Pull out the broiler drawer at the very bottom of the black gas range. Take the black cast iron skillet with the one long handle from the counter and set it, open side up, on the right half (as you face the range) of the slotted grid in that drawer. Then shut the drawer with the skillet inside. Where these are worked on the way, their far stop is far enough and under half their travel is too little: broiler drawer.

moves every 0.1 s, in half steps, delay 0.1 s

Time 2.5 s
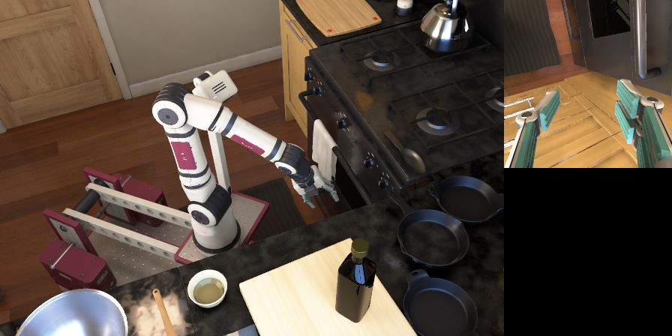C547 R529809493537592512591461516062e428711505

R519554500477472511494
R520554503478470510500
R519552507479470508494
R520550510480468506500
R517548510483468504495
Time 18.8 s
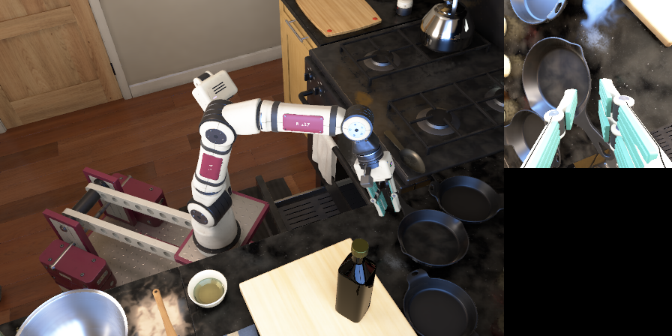C547 R566759443532589467414541529026e461713486

R523560486
R523558489501500498495
R519546493
R515536495500498500493
R514528497
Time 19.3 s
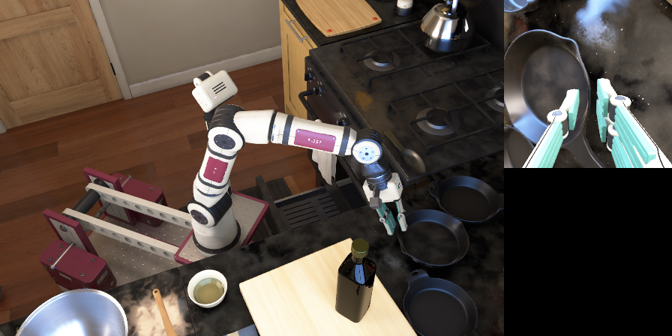C547 R572775440532589467414541529019e466715483

R511524497e511506486
R506512499
hold
hold
R497496501
R497498501500500500497
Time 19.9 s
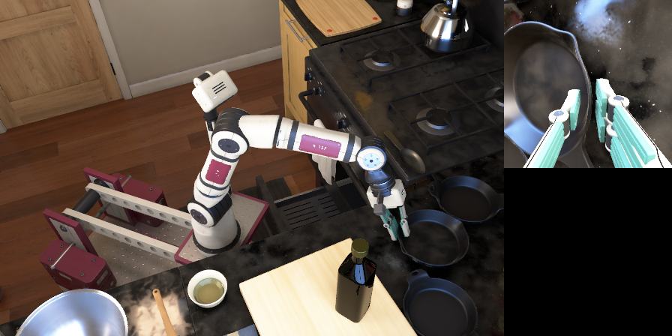C547 R574779439532589468413541528018e469716481

R498500499
R501504498
R504506498
R503508499
R497496501
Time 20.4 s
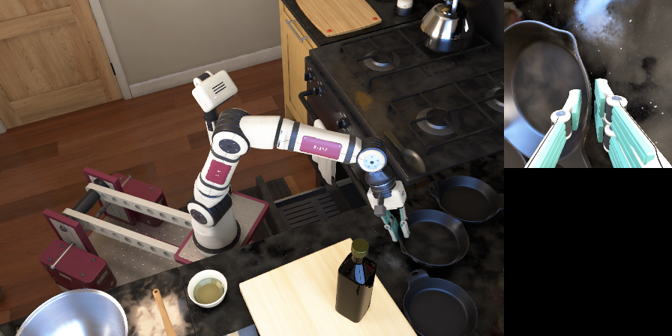C547 R574781439532589468413541528015e469717480

hold
hold
hold
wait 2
R499498502500500500497
R500498500500502500485
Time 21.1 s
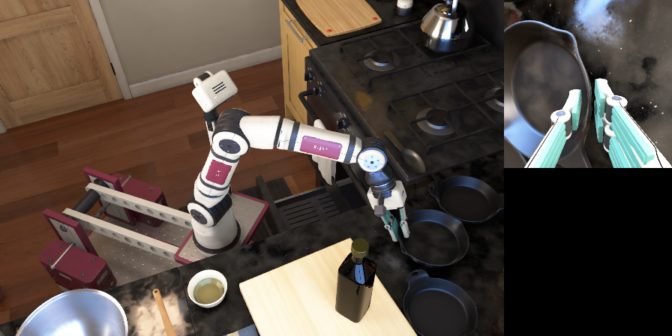C547 R574781439532589468413541528015e469716480

hold
R498496499
R498496499499500497500
R498494499
R498488499
R498480499
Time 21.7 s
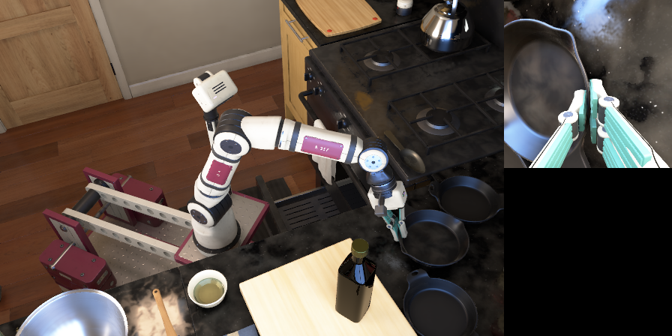C547 R574781439530590468413540529003e470717480

R500462500
R499448502
R498436503
R496436502
R498448503
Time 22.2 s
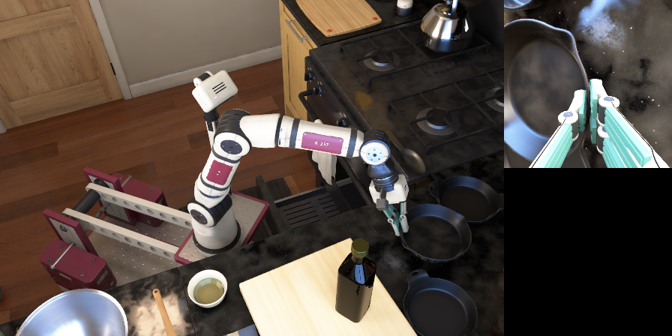C547 R574773439530590468413539529003e470717480

R499464502
R500478500
hold
R497492501
hold
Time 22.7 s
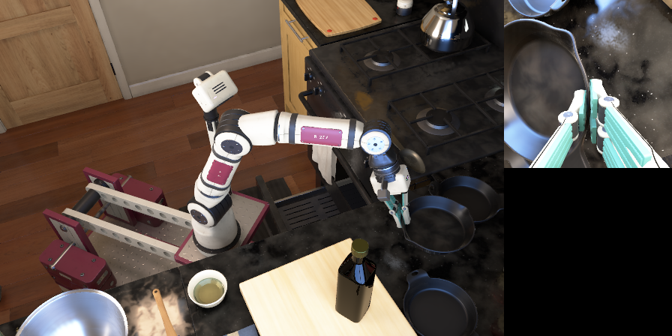C547 R574766439530590468413540529003e470717480

R496488502499500494500
R494476510500500493500
R487462520498502492500
R475456545497504493500
R464460570499506494500
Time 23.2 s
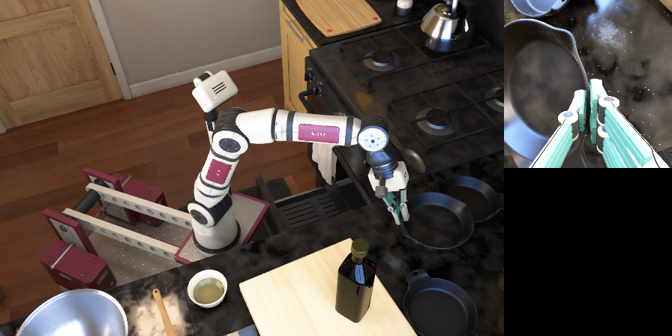C547 R573763441531589467414541530003e468716482

R457464586500508496500
R449470595499510497500
R447476599499512497500
R447482594500512496500
R446490596500512496500
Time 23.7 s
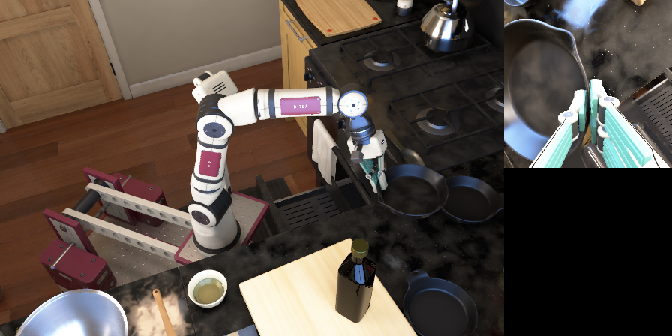C547 R560756466528589464418542539003e454711494

R446496596499512497500
R446502596499512497500
R446508591500514496500
R445520590502516497500
R445530586501516498500
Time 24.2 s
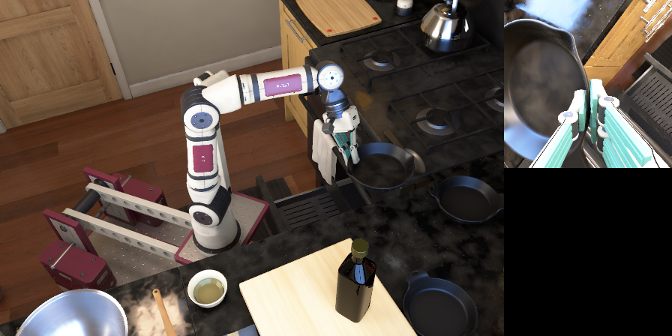C547 R546758493523589460424542550003e444710500

R446540580499516497500
R448552576499518497500
R452564567499518497500
R455572554499518497500
R458580545499518497500
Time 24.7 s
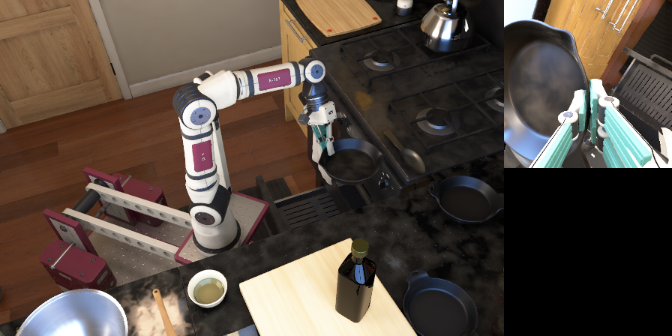C547 R534772512516589457433542561003e443710502

R463584538499516497500
R466590533499514497500
R469592528499512497500
R474592524499510497500
R475594522498510496500
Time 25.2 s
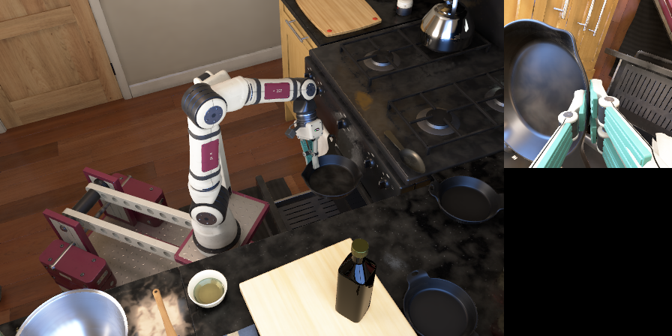C547 R524798522510589456443541571003e450711502

R476594520497508498500
R477592521
R480594521499502497500
R481594519
R484594518
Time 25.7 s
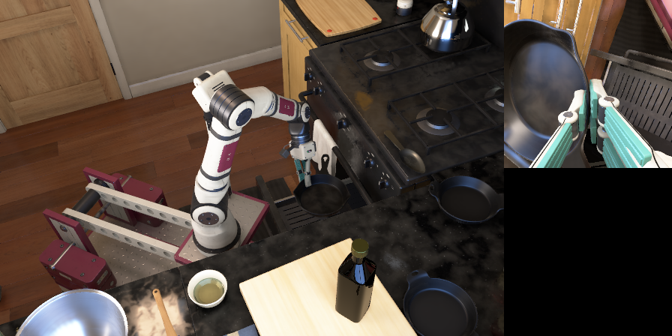C547 R518827528507589456447541574003e469715504

R486596519
R487596518497496498500
R488596519498494496500
R490598517498492496500
R491598515497490498500
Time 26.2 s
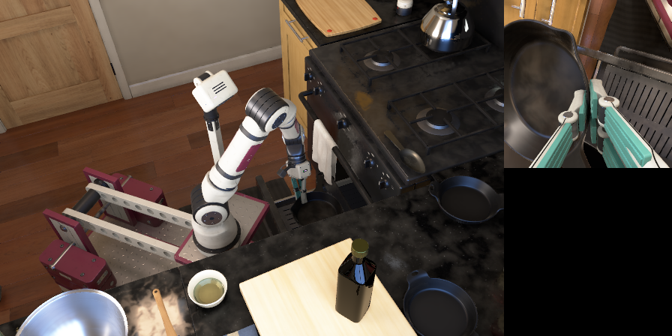C547 R515857533508589456445541573003e492728513

R494598513497488498500
R495598511498484496500
R496596510498482496500e552584557
R498598508498480496500e547590557
R501596503498478496500e535590561
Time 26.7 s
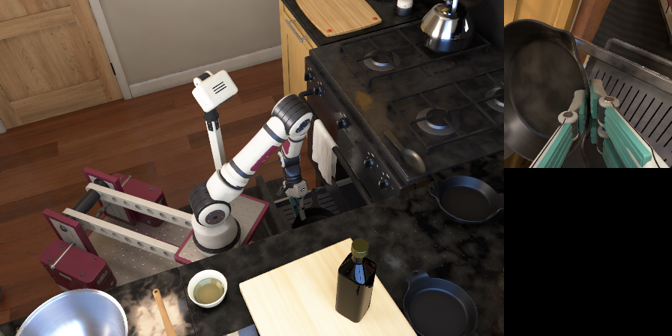C547 R513887536514589458435541564003e510749529

R503596499496474495500e528592562
R507596497496470495500e524596557
R509594496496466495500e520598548
R515590495497464493500e515598540
R519580495499464494500e515588526
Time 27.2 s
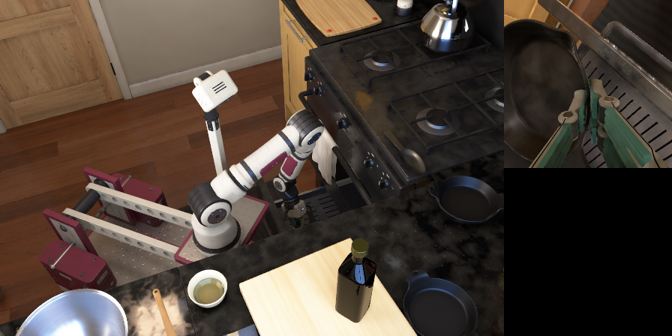C547 R514916536525589463420541544003e519776543

R523574493499464494500e512580519
R528566493497464493500e509572512
R531558495497464493500e509564505
R535554496497464493500
R536548494500464493500
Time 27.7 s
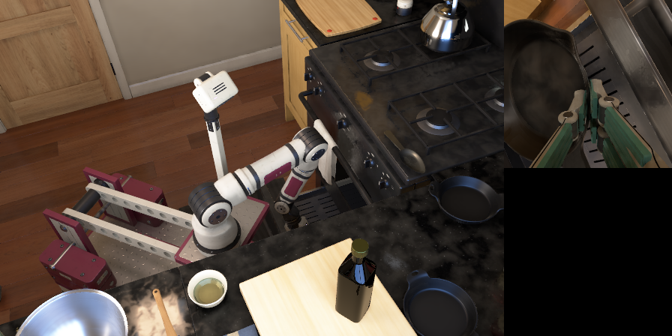C547 R520939534536590474409540513003e523799546

R536546494500464493500
R540542496500462493500e506546490
R540540499500464493500e505548489
R539540498500466493500e505550484
R537542497499466494500e504550482
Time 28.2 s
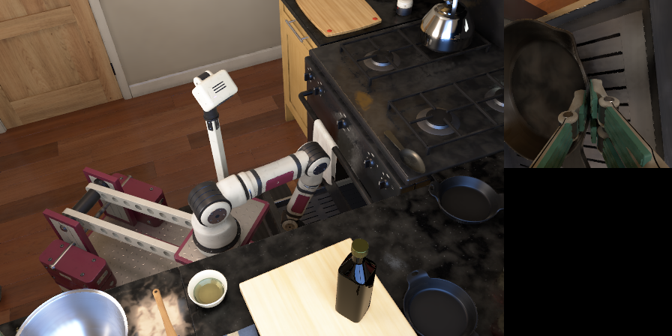C547 R530956533544589490411541477003e525816542

R537536501500472493500e502542485
R531534503501478494500e501540487
R524528503501486494500e500536488
R518522504503492495500e499530490
R511508505e499518494
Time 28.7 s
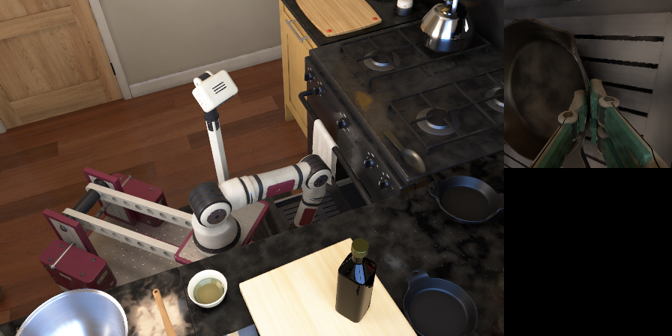C547 R538968534545589498419540458003e525827539

Re500506496
hold
hold
R500492500503500495500
hold
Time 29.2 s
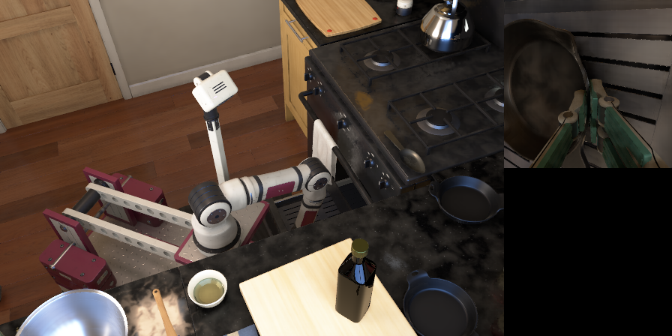C547 R539970534545589499419541458003e525827539

R500494500
R500498500
R498502499
R498502499
R500502500
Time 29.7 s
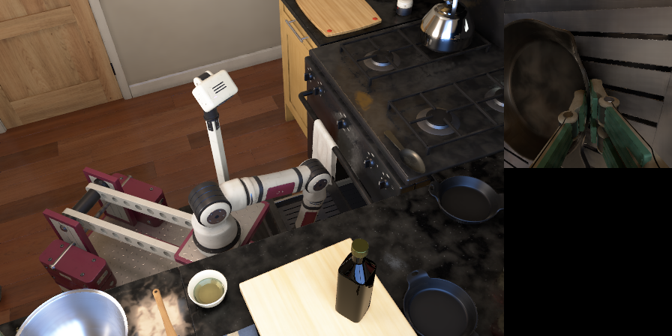C547 R539971534546589500419541458003e525829538

R500492500
hold
hold
hold
hold
hold
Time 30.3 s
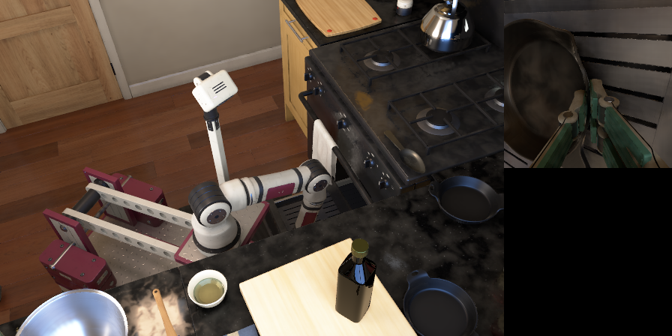C547 R539971534546589500419541458003e525829538

R499494502502500501510
R497492501502500501514
R496490500
R495490497
hold
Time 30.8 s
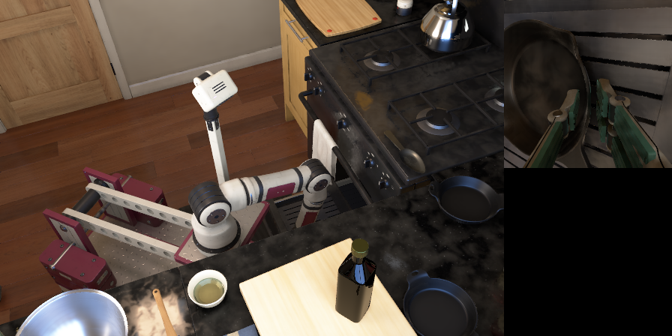C547 R539970534545589500419541458020e525828538

hold
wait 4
R501496498
hold
hold
hold
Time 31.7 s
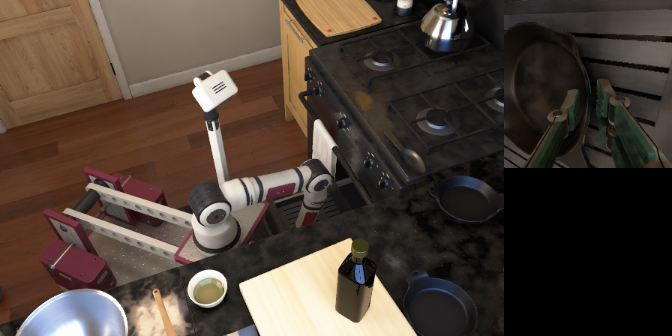C547 R539970534545589500419541458020e526827537

R492480498
R484462495500502500505
R478438498500504500500e503452511
R471424506498506499504e498436522
R466414524498512499500e490422536
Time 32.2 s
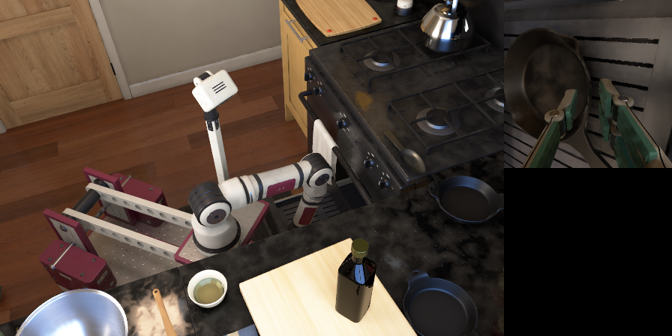C547 R534958534545589499418541460028e526817539

R463412541498518499504e477422549
R457418551499520497500e467428562
R448426555499520494500
R433436555500518493500
R426442556501516491500
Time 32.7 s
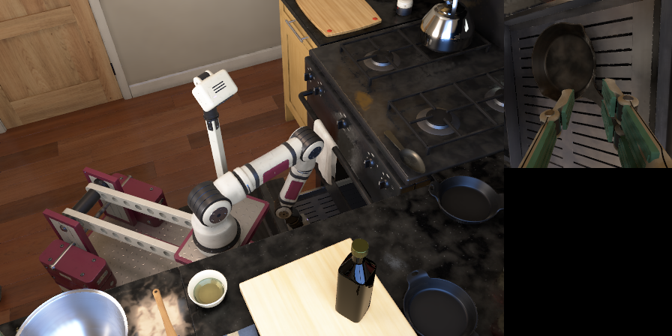C547 R524939545547588491414544473032e520801551

R419454556500514488500e440482571
R413464554501512487500e433498574
R409476550504508486500e435514568
R405486547506506487500e431524566
R402498545506502487500e428540564
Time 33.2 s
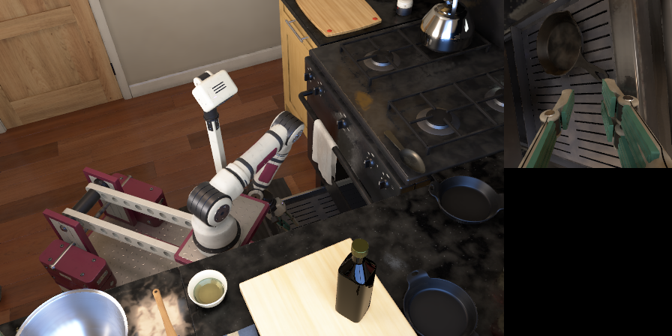C547 R501930560556582488417554484032e505797569

R404508542507496488500e424552559
R403520536511490490500
R406530531512484491500
R425538520515478495500e451582522
R444540515517474499500e490588496
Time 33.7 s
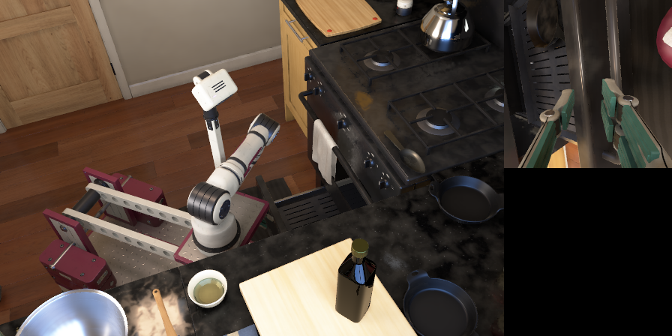C547 R474936570564577503425563482032e482816585

R468546511515474502500e499576490
R491546511512480503500e494550494
R513546510506488501500e498538492
R526542511503494499500
R527534510502498501500
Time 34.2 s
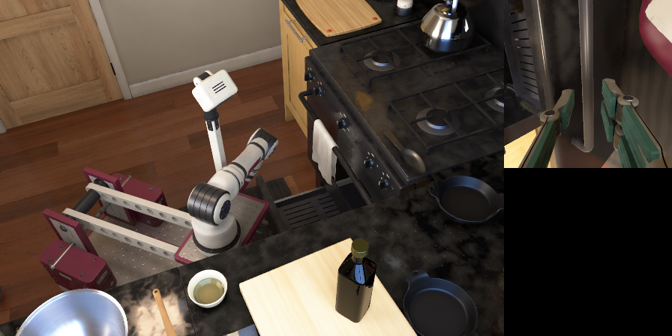C547 R471948573562577519427564476032e481829583

R524526507
R512512503
R504502500
hold
R500496500500500500468
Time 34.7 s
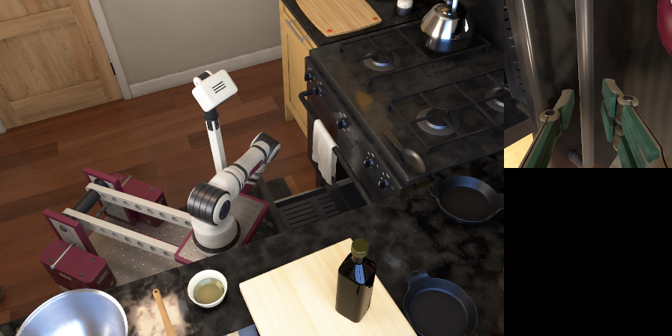C547 R476954574561577520427564476032e483832581

hold
hold
hold
hold
hold
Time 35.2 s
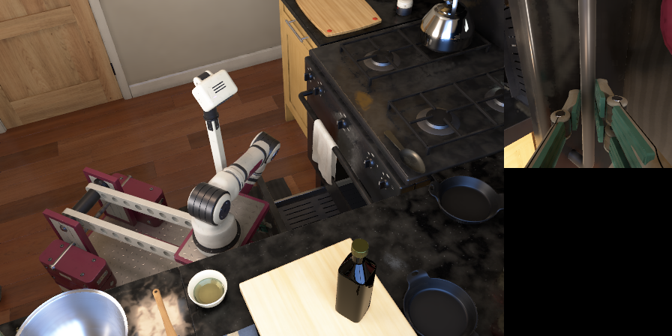C547 R476953574561577520428564475015e483832582

R511498505
R527498510
R555498517
R576498525
R593496531
R604496533
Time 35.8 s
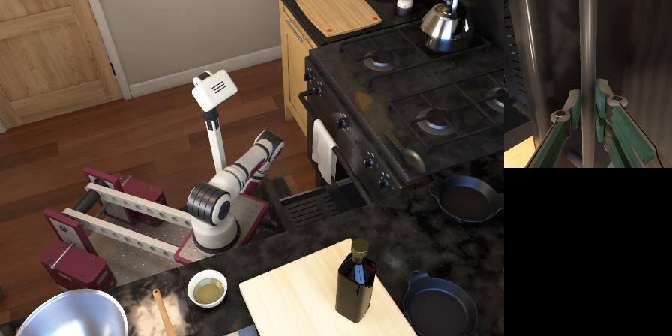C547 R486953578560578520427563474015e490826579

R611496537e539474479
R611496537
R609496536
R607496535
R609496536
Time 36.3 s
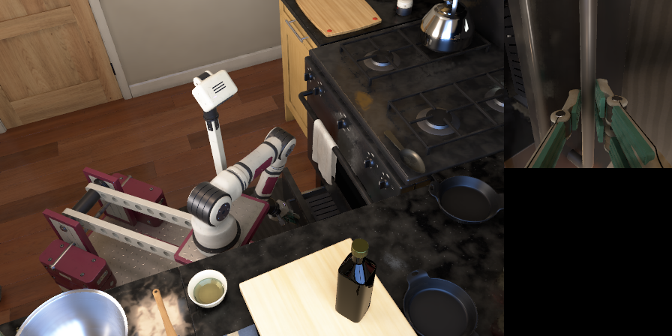C547 R511954586560578519427563474015e498820574

R605494536
R595494532e520500482
R581494529e511504490
R562494522
R544494516
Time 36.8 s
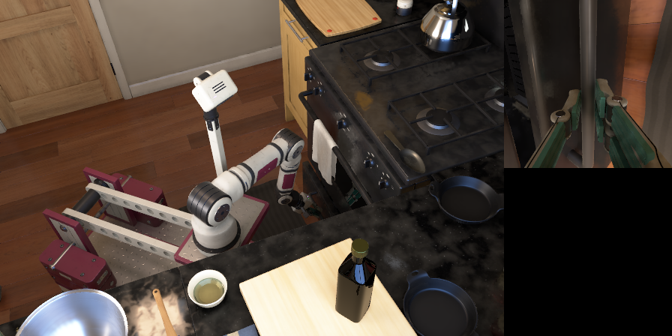C547 R538954595560578519427563474015e505818569

R530494512
R524494510
R513494506
hold
hold
R507494504504504498516
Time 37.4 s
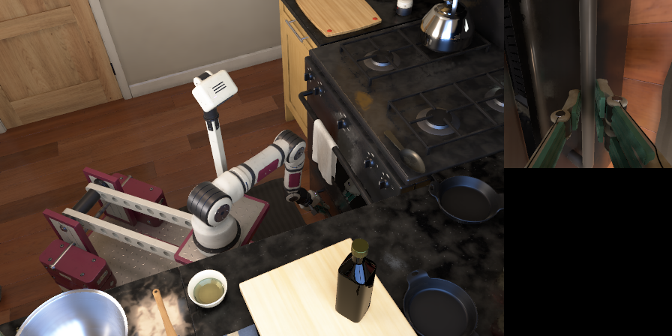C547 R543954596560578519427563474015e506819568

R503492502
R494484499504502498500
R479474492
R469458490
R459448487500500500513
